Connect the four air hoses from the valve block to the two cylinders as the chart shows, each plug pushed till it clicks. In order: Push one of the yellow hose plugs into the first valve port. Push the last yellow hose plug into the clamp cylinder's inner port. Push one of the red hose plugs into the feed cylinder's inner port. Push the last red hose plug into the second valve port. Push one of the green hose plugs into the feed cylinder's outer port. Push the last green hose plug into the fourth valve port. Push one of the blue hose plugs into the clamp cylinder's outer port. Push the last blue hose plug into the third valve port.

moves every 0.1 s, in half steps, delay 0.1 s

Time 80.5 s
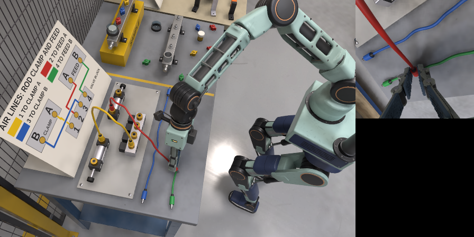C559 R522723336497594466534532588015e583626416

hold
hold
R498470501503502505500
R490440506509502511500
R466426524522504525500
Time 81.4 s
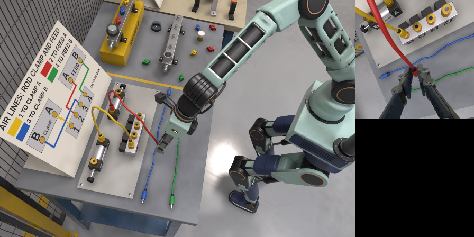C559 R508704345465593492531520593014e593609407

R423452551543510554500
R427462546534508541500
R437478540525506528500
R461506529514504516500
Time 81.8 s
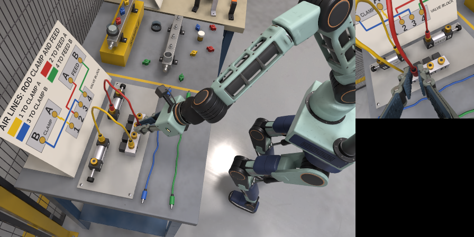C559 R492695356437575519534505594014e599602392

R487528509507502510500
R500526500
hold
hold
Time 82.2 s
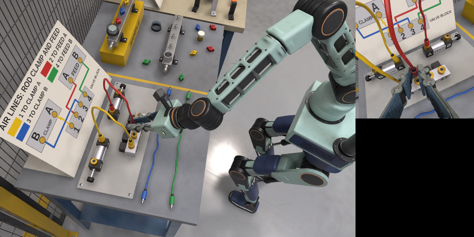C559 R489699358433570523535502594014e596605388

R500502500
R499516496
R500530492
R502532494
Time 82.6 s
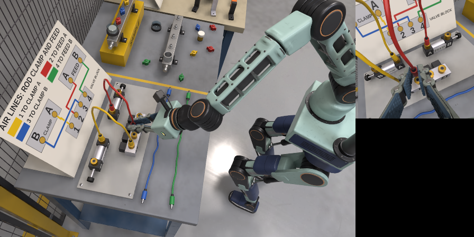C559 R489701358433570523535502594014e596605388

R502528499
R502522499
R501522498
R500522500
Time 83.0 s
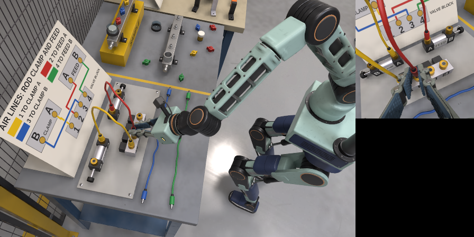C559 R489707357433570523535502594014e593608386

R499522502
R499526502
R499528502
R499534502
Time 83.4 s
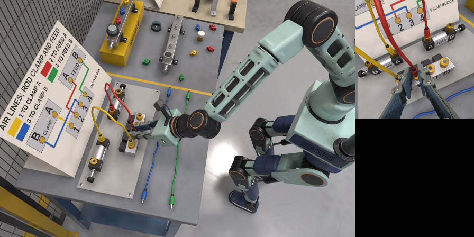C559 R490710357432569523535502594014e592609385

R499534502
R499534502
hold
hold
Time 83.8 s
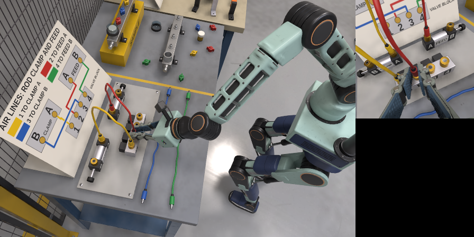C559 R490711357431568524535502594015e591610385

hold
R499516502
R499502502
R499500502
hold
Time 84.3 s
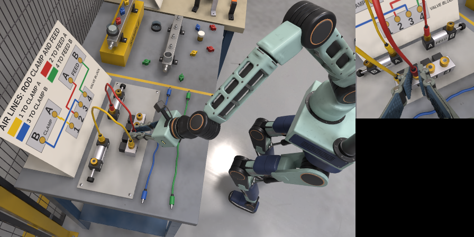C559 R489711357432570523535502594014e592610385

hold
hold
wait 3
R499500502500500500515
R499500502500500500512
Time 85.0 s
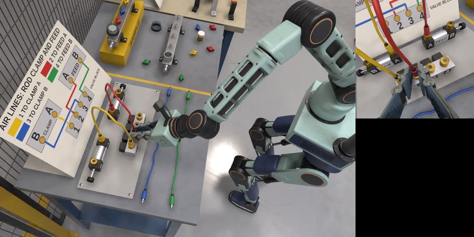C559 R489711357433570523535502594014e592610385

hold
hold
hold
hold
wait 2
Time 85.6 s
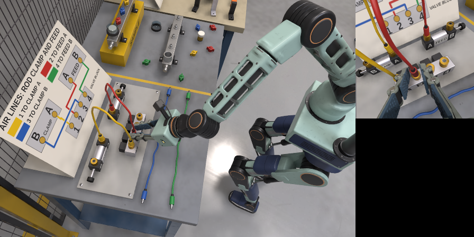C559 R489711357433570523535502594027e592610386

hold
hold
R501500498
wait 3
R520476495514488496505
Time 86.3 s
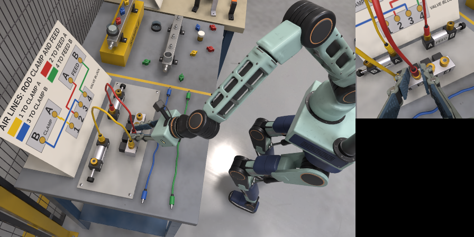C559 R489711357433570523535502594027e592610385

R545456496526474489500
R568460525538466477500
R580486562547462467500
R579506574551456460500e533468536
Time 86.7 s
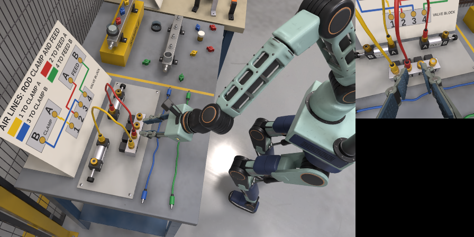C559 R501704360436573526514478597031e598603387

R573514572552456456500e521480535
R563518565550456454500
R553520554549454451500
R547520548546456446500
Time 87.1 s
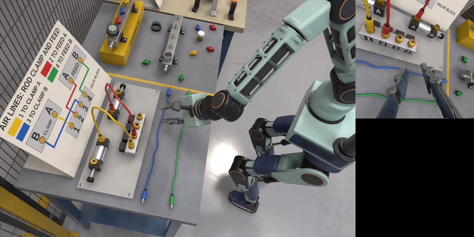C559 R515706375450579535470446579031e604597394

R541520545543460442500
R536518543542466439500
R534516541539470436500
R535514539535472433500
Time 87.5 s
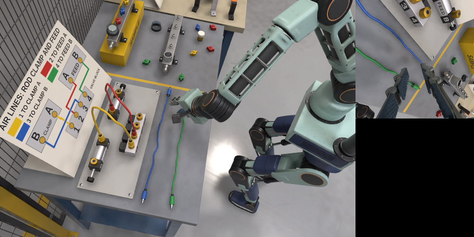C559 R524710385473582550428448546031e600601396

R535514539533472433500
R530516535528476437500
R524516532521480446500
R516522532514484458500
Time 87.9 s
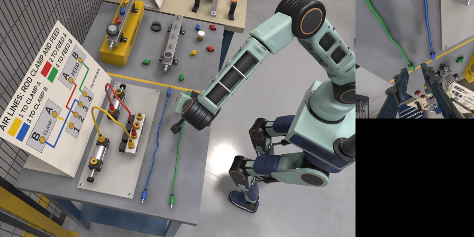C559 R531714393500576565404483521031e589612394

R508524529509488469500
R503516519506494485500
hold
R500500500500500500500
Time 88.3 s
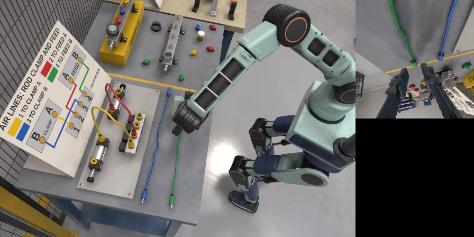C559 R533718398509571570401500513031e584619394

R500500500
hold
R499502502
R502514515
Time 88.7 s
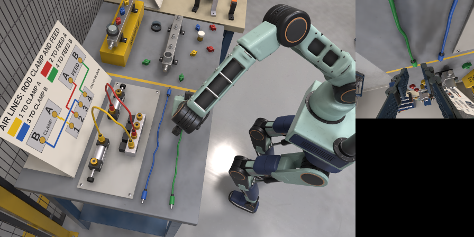C559 R533718398509571570401500513031e584619394

R506528529
R507534533498500501500
R506530529
R505526526
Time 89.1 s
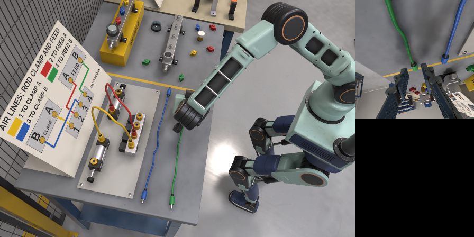C559 R534723404509571570401500513031e583620397

R502524521500500500475
R503514513
R501504504
hold
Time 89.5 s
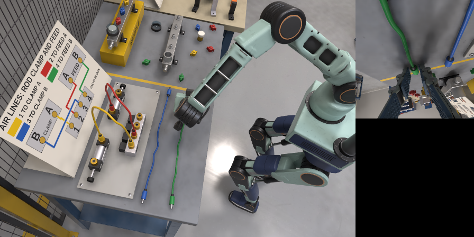C559 R535727407509571570401500513016e583621399

hold
hold
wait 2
R497470503496506513500
R491440510490514528500
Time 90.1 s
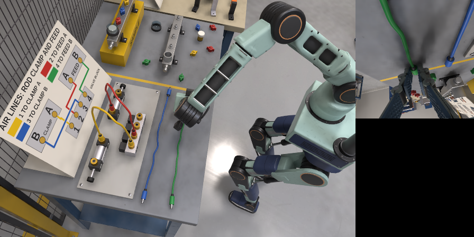C559 R535727407509571570401500513014e583621399

R469428535483522547500
R447438564478528558500
R432446579472532563500
R427450575470532564500
